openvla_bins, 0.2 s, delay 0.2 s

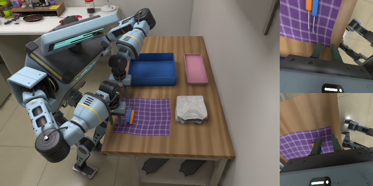R -116 143 1081, 6 75 66, -99 -2 11, 32. L -98 6 1234, 5 74 67, -99 -3 11, 32. Base. Camera 874, -5 -74 -67

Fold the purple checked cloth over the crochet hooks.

126 139 137 128 128 128 75 128 138 137 127 120 121 74 128 128 128
